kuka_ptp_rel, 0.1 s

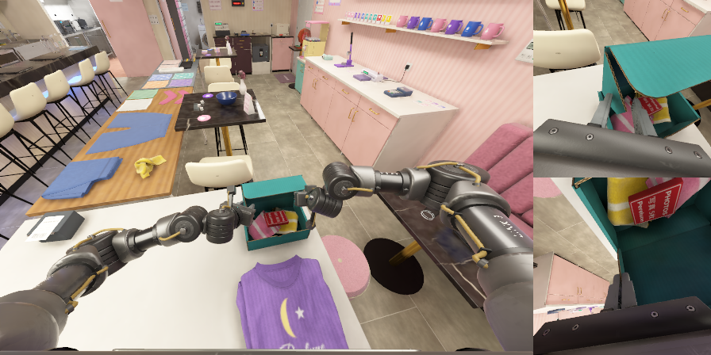R joints 76 29 -94 113 -66 -59 157, 581 -145 206, 70 9 -71, -10 99 2, 2. L joints 42 29 -69 120 -24 -76 84, 536 76 200, 76 -23 -61, -31 -95 -3, 34. Torso joints 839. Base. Head 0 45. Camera 131 0 757, 71 0 -71, 0 -100 0

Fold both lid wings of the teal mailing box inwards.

R: PTP_REL {A1 -0.16, A2 -0.15, A3 -0.16, A4 0.21, A5 -0.28, A6 -0.96, A7 0.58}
R: GRIP(0.0)
L: PTP_REL {A1 0.02, A2 -0.03, A3 -0.04, A4 -0.01, A5 0.06, A6 -0.04, A7 -0.04}
L: GRIP(34.0)
